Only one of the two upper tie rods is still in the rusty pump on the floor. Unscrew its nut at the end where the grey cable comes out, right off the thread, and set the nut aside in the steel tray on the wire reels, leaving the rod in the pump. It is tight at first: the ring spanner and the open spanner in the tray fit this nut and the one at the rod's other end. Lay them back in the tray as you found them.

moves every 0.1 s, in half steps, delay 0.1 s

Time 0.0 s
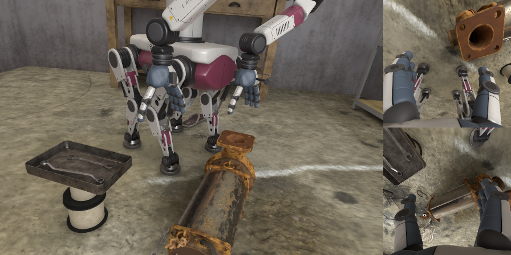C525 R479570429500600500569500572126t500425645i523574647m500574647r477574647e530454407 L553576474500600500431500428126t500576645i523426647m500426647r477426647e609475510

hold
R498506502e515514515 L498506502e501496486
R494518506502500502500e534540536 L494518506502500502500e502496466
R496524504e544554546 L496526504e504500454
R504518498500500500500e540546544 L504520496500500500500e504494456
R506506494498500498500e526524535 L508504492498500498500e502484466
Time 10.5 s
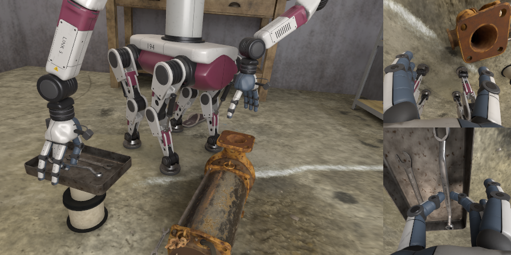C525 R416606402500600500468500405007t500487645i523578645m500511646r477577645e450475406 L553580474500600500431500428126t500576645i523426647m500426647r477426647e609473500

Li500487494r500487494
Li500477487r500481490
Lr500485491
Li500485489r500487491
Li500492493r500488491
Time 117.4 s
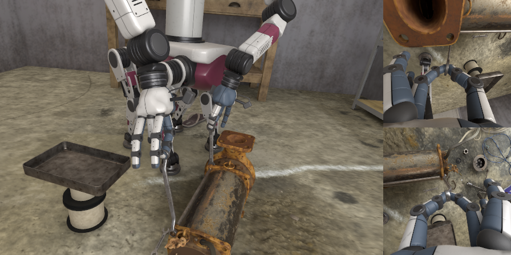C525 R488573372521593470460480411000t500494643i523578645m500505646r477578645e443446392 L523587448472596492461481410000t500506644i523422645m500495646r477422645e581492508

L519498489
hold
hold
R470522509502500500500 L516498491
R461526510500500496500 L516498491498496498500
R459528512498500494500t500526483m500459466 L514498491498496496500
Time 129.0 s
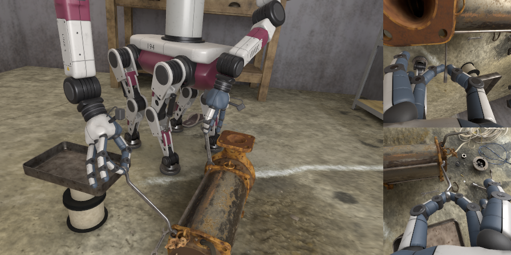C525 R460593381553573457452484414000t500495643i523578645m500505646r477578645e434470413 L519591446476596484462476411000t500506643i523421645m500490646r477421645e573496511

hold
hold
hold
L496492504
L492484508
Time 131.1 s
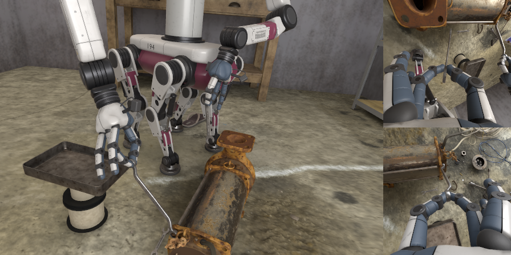C525 R470582378539584462455481413000t500495643i523578645m500505646r477578645e431454403 L519565454471591471464461415000t500506643i523421645m500490646r477421645e594497526

R567460477509498522500 L522460509494500502500
R567466477509500522500 L524460507494500502500
R571472473509500524500 L526458507496500502500
R580478470511498527500 L526456509496500502500
R588482468513498529500e601486449 L526458509494500502500e529490521
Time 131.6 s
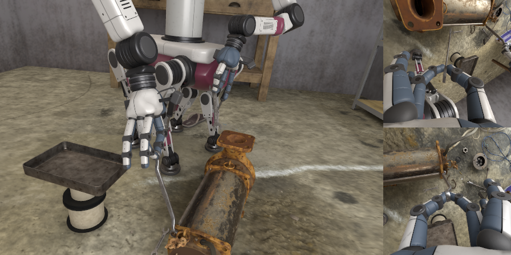C525 R485574372522593469459480411000t500495643i523578645m500505646r477578645e440447394 L524556456469589466465456417000t500506643i523421645m500490646r477421645e601496530

R600492463512500533500e635492446 L524464507496500502500e525492521
R604500457512500535500e656502457 L518470505498500502500
R596508460512498533500e647510477 L510484502498500502500
R576512469509498524500
R541518484505500514500 L500500500
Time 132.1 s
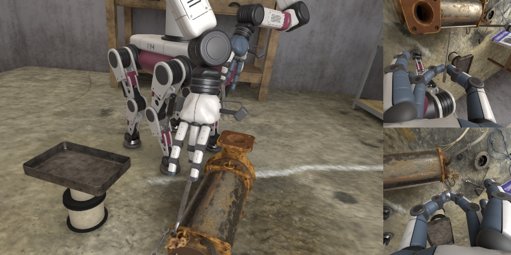C525 R510573363492598481466480408000t500494643i523578645m500505646r477578645e478448383 L530547458467587463466453419000t500506643i523421645m500490646r477421645e607493534

R512522495
R496516500
hold
R492514500 L500500500
hold
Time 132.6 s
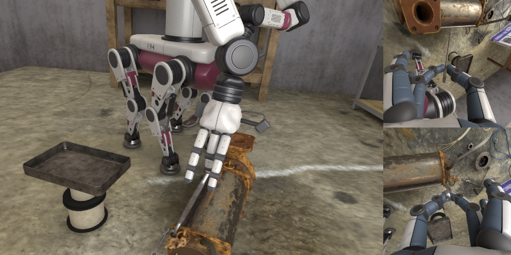C525 R514574362488598482467479408000t500494643i523578645m500505646r477578645e482449384 L530547458467587463466453419000t500506643i523421645m500490646r477421645e607493534

hold
R474510505498500492500
R445504513495500484500
R415504526491500474500
R396510535490502467500
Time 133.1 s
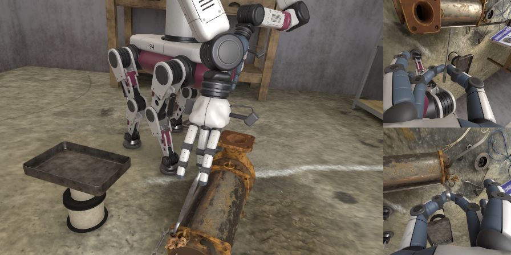C525 R509573364496598479465479409000t500494643i523578645m500505646r477578645e475447383 L530547458467587463466453419000t500506643i523421645m500490646r477421645e607493534

R390520539490502465500
R396532533490502467500
R405540530491500472500
R417548526493500474500
R429552521493500476500
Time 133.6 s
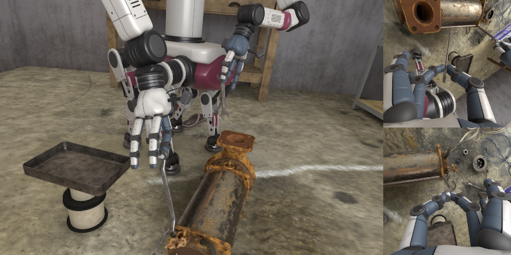C525 R483575373526591467458480411000t500495642i523578645m500505646r477578645e439448395 L530547458467587463466453419000t500506643i523421645m500490646r477421645e607493534

R435554519493500478500
R441560517493500478500
R445566517493500478500
R451568518493500478500
R459570516493500476500
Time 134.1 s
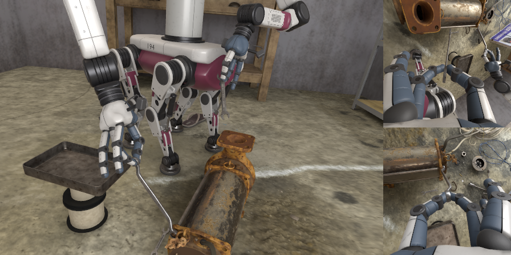C525 R466586379544580460454482413000t500495642i523578645m500505645r477578645e431461407 L530547458467587463466453419000t500506643i523421645m500490646r477421645e607493534

R467568514493500476500
R477546513497500484500
R488516509
R506484498504500508500
R527460489507500520500
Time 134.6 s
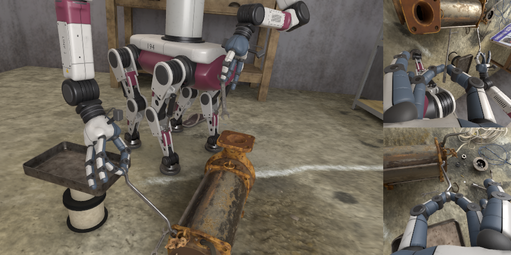C525 R461592381552574457452484414000t500495643i523578645m500505645r477578645e434470413 L530547458468587463466453419000t500506643i523421645m500490646r477421645e607493534

R545446482511500525500 Lt500474483i500501500m500543467r500501500
R555446481511498527500
R559448481511498525500
R563454481511498523500e520448455
R565460479509498522500e536458452
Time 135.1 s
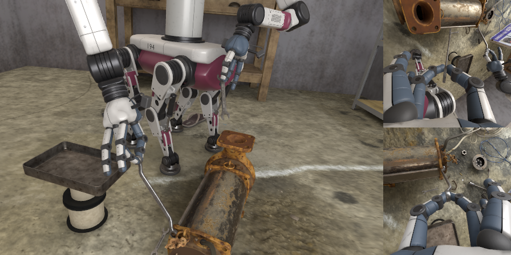C525 R474579376534587465456482412000t500495643i523578645m500505646r477578645e432452401 L530547458468587463466453419000t500506643i523422645m500490646r477423645e607493534

R565466477509500524500
R569472475509500524500 L500500500
R577478472511500527500
R584482468511498529500
R598490465512498533500
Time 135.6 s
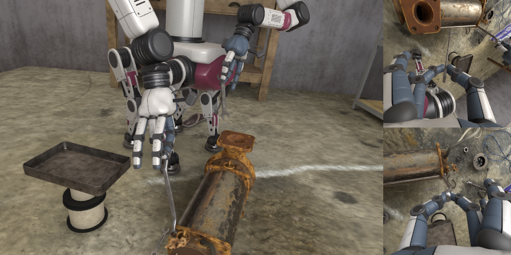C525 R491572370516595472460480411000t500495643i523578645m500505646r477578645e444446391 L530547458468587463466453419000t500506643i523422645m500490646r477423645e607493534

R604500459514500537500
R598506461512500535500
R578512470509500526500
R543520484505500514500
R508522496
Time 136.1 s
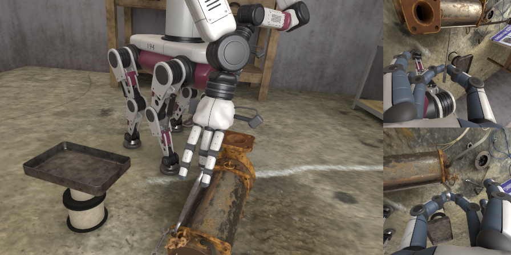C525 R513573362489598482466479408000t500494643i523578645m500505646r477578645e478447382 L530547458467587463466453419000t500506643i523422645m500490646r477423645e607493534

R470510509496500490500
R437504521491500480500
R406506532489500471500
R392512539490500465500
R390524537490500465500
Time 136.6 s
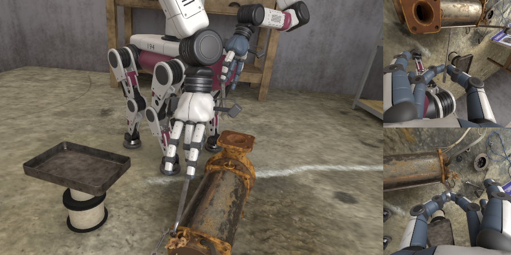C525 R499572367508596474462479410000t500495642i523578645m500505645r477578645e459445385 L530547458467587463466453419000t500506643i523422645m500490646r477423645e607493534

R398534533489500469500
R409542528491500472500
R421550522493500474500
R429554521493500476500
R437558521493500478500
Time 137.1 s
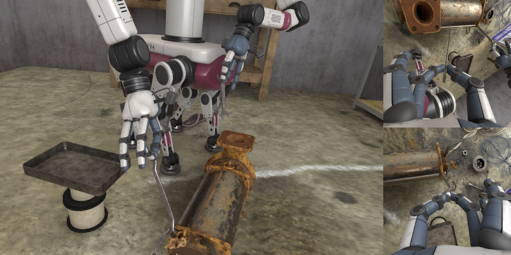C525 R480576374530589466458480412000t500495642i523578645m500505645r477578645e438449396 L530547458467587463466453419000t500506643i523422645m500490646r477423645e607493534

R441564519493502478500
R447568518493502476500
R453570518493500476500
R461572516493500476500
R471558515495500480500
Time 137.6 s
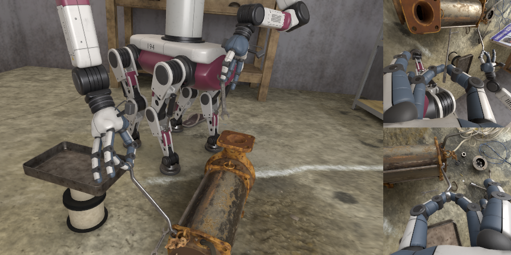C525 R463589380548577459453483413000t500495642i523578645m500505645r477578645e432463408 L530547458467587463466453419000t500506643i523422645m500490646r477423645e607493534

R483528511
R500496502502500502500
R518468493505500514500
R539450486509500524500
R553444480511500527500
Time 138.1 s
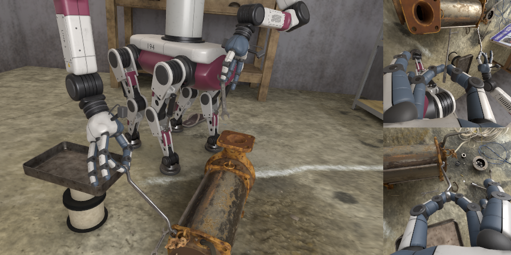C525 R463589380549577458453483414000t500495643i523578645m500505645r477578645e433467411 L530547458468587463466453419000t500506643i523422645m500490646r477423645e607493534

R559444481511498527500
R563450481511498525500e514442457
R565458479509498522500e532454453
R565464477509498522500e546464452
R567470475509500524500
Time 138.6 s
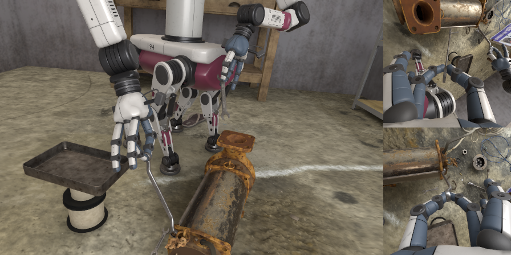C525 R480576374528590467458481411000t500495643i523578645m500505646r477578645e437448396 L530547458468587463466453419000t500506643i523422645m500490646r477423645e607493534

R575476473511500527500
R582480470511500529500
R592488464512498533500
R602496459512498537500e650496457
R600504459512500535500e653506473
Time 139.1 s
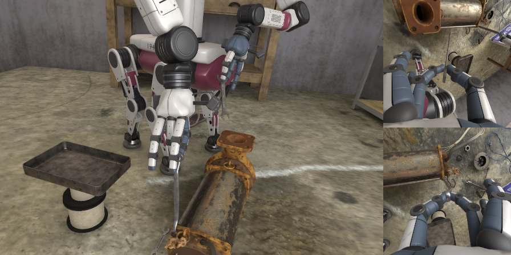C525 R499572367506597476463480410000t500495643i523578645m500505645r477578645e456444386 L530547458468587463466453419000t500506643i523422645m500490646r477423645e607493534

R586510466511500529500
R555518481507500518500
R520524493
R480514507496500494500
R445504517493500484500
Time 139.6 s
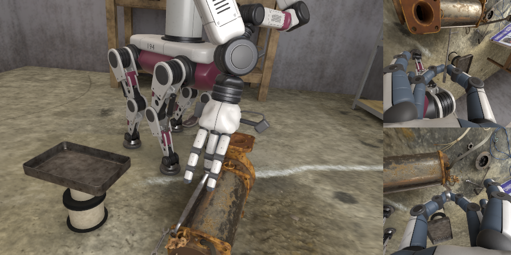C525 R514574361489598482466479408000t500495643i523578645m500505645r477578645e484448383 L530547458467587463466453419000t500506643i523422645m500490646r477423645e607493534

R415504528491500474500
R394510537490500465500
R388520539488500465500
R396532535490502467500
R407540530491502472500
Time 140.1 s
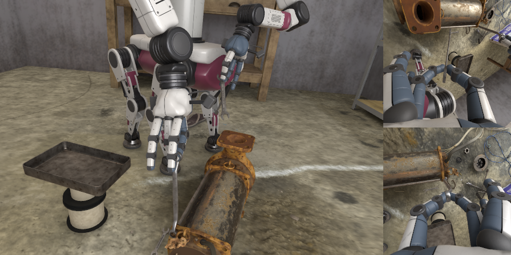C525 R493572370515595471461479410000t500495642i523578645m500505645r477578645e454445387 L530547458467587463466453419000t500506643i523422645m500490646r477423645e607493534

R417546524491500474500
R427552521493500476500
R435554521493500476500
R439562519493500478500
R443568519491500476500
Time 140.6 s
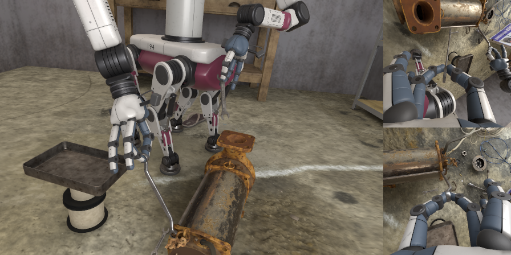C525 R472581377538584462456481412000t500495642i523578645m500505645r477578645e432455402 L530547458467587463466453419000t500506643i523422645m500490646r477423645e607493534

R451570518493500474500
R459572518493500474500
R471564515493500480500
R492542510497500488500
hold
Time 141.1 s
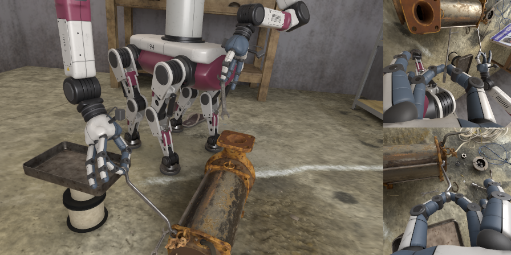C525 R460593381553573457452484414000t500495643i523578645m500505645r477578645e435471412 L530547458467587463466453419000t500506643i523422645m500490646r477423645e607493534

hold
hold
R502504502
R498496502502498502500
R512476497505500512500
R531454489509500520500 Lt500475484m500544466
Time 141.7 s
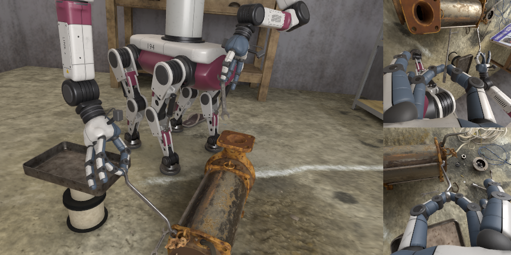C525 R460593381553573457452484414000t500494643i523578645m500505645r477578645e434469411 L530547458467587463466453419000t500506643i523422645m500490646r477423645e607493534

R547444482511500525500
R555444479511498527500
R563446477511498527500
R567454479511498525500e522450457
R567462479509500522500e538460454
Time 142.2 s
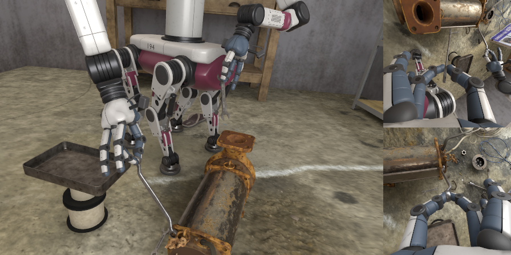C525 R474579376535587464456481412000t500495643i523578645m500505646r477578645e434451400 L530547458467587463466453419000t500506643i523422645m500490646r477423645e607493534

R567466475509500524500
R573472473511500527500
R580476470511498529500
R588484466511498531500
R600494461512500535500e636498454
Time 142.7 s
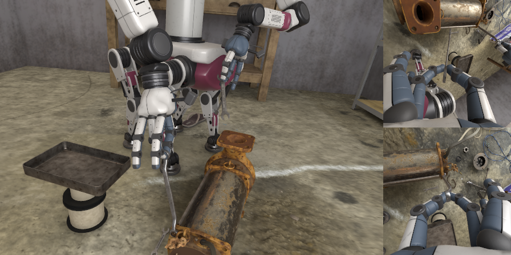C525 R493572369513595473461480410000t500495643i523578645m500505646r477578645e453445387 L530547458468587463466453419000t500506643i523422645m500490646r477423645e607493534

R602502459512500535500e652506467
R592510464511500531500e643514485
R565514475507500522500
R531522489
R492518502498500498500
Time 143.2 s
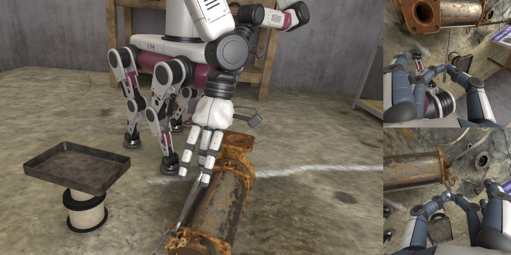C525 R512573362490598482466479408000t500495643i523578645m500505645r477578645e480447383 L530547458467587463466453419000t500506643i523422645m500490646r477423645e607493534

R455506514495500486500
R423502526493500476500
R398506535489500469500
R390516539488500465500
R396528535490500465500
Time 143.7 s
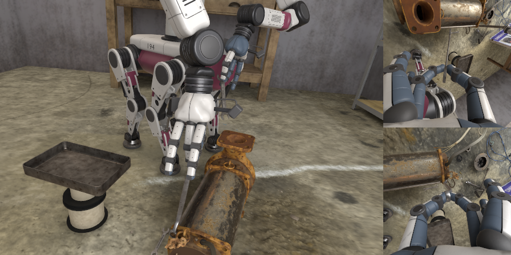C525 R502572366504597476463479409000t500495643i523578645m500505645r477578645e464445384 L530547458467587463466453419000t500506643i523422645m500490646r477423645e607493534

R402536531491500470500
R415544528491500474500
R425550523493500476500
R433554521493500476500
R437558519493500478500
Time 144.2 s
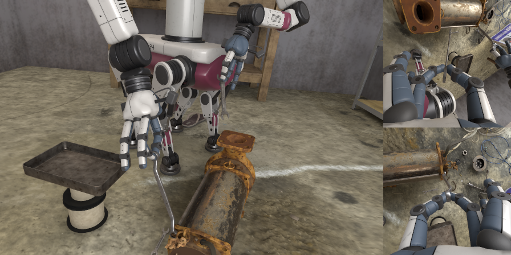C525 R480576374530589466458480412000t500495642i523578645m500505645r477578645e436450397 L530547458467587463466453419000t500506643i523422645m500490646r477423645e607493534

R443564519493502478500
R449566520493502476500
R455570518493500474500
R463570516493500476500
R475546513495500484500
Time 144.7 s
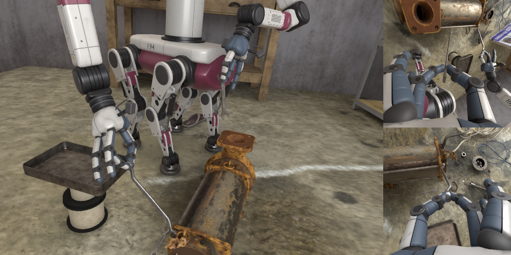C525 R462590380550576458453483413000t500495642i523578645m500505645r477578645e434469411 L530547458467587463466453419000t500506643i523422645m500490646r477423645e607493534

R488514509
R506482498504500508500
R526458491509500520500
R545446482511500527500
R555444481511498527500
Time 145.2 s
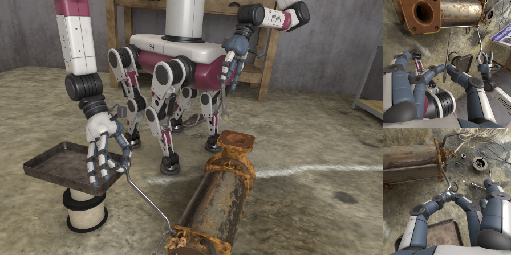C525 R464588379547578459453483413000t500495643i523578645m500505645r477578645e432461407 L530547458468587463466453419000t500506643i523422645m500490646r477423645e607493534

R561446479511498527500
R563452479511498525500e522448455
R565460479509498522500e538458452
R563466477509500522500e548466452
R569472475509500524500
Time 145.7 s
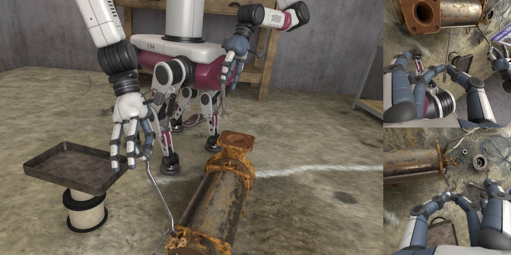C525 R480576374528590467458481411000t500495643i523578645m500505646r477578645e438448395 L530547458467587463466453419000t500506643i523422645m500490646r477423645e607494534

R580476470511500527500
R586482468511500531500
R598492463512500535500
R604500459512498537500e658500461
R596506460510498533500
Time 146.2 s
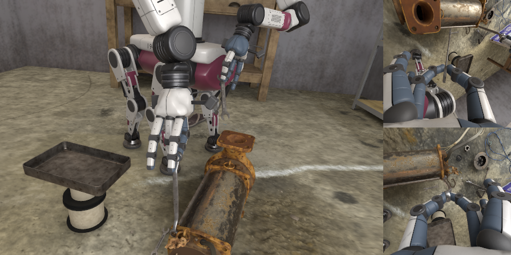C525 R498572367506597476462480410000t500495643i523578645m500505645r477578645e459444385 L530547458468587463466453419000t500506643i523422645m500490646r477423645e607494534

R575512471509500524500
R541520486505500512500
R506522498500500502500
R465508510494500490500
R433502523493500480500
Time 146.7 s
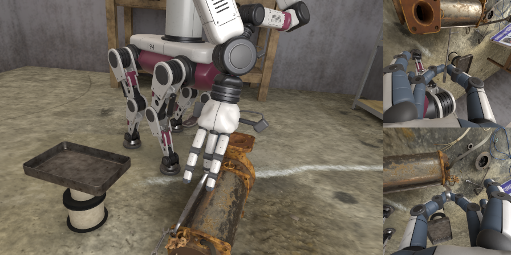C525 R513574361489598482466479408000t500495643i523578645m500505645r477578645e484447383 L530547458467587463466453419000t500506643i523422645m500490646r477423645e607493534

R404506532489500469500
R392514539488502465500
R392524537490502465500
R402534531491500470500
R411542528491500472500
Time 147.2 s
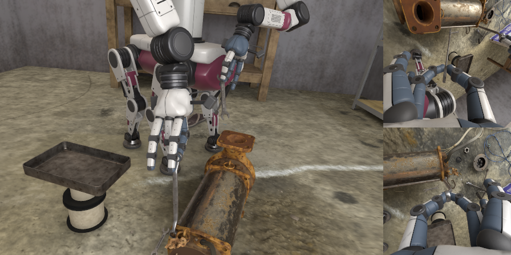C525 R491573370517594471460480411000t500495642i523578645m500505645r477578645e446446390 L530547458467587463466453419000t500506643i523422645m500490646r477423645e607493534

R423548524491500474500
R431552521493500476500
R437556519493500478500
R439564519493500478500
R443568519491500476500
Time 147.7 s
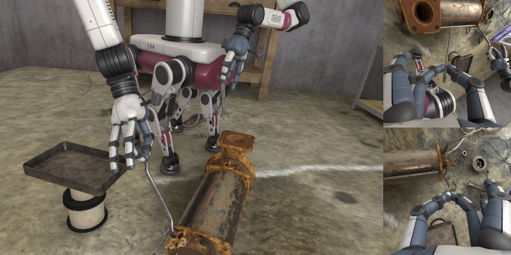C525 R474580376536586463456481412000t500495642i523578645m500505645r477578645e433453401 L530547458467587463466453419000t500506643i523422645m500490646r477423645e607494534

R453570518493500474500
R461570516493500474500
R473550515495500482500
R483522511498500492500
R500490500504500506500
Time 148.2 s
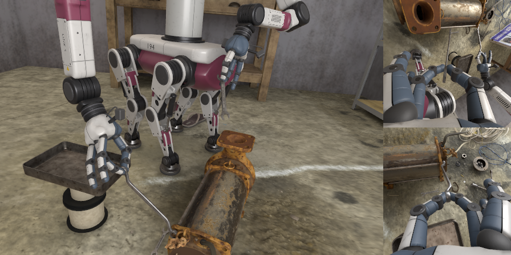C525 R460593381554573457453484413000t500495643i523578645m500505645r477578645e435471412 L530547458467587463466453419000t500506643i523422645m500490646r477423645e607494534

R520462493507500518500
R543446484509500524500
R553444480511500527500
R559446479511500527500
R563450479511498525500
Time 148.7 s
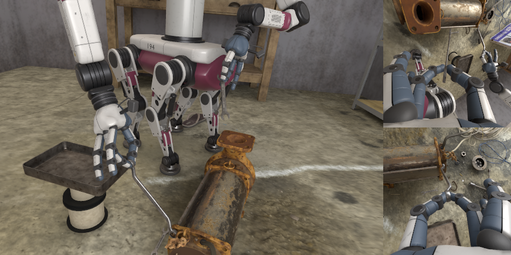C525 R467584378542582461454482413000t500495643i523578645m500505646r477578645e432458404 L530547458467587463466453419000t500506643i523422645m500490646r477423645e607493534

R565458479509498522500
R565466477509500522500e544466456
R569470475509500524500
R577474472511500527500
R582480470511500529500
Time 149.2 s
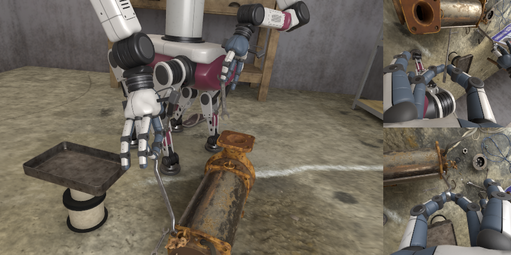C525 R486573372521593470459480411000t500495643i523578645m500505646r477578645e444446391 L530547458468587463466453419000t500506643i523422645m500490646r477423645e607493534

R596490464512498533500
R604498459512498537500e650502459
R600504461510500533500
R582510470511500527500
R551508480505500516500
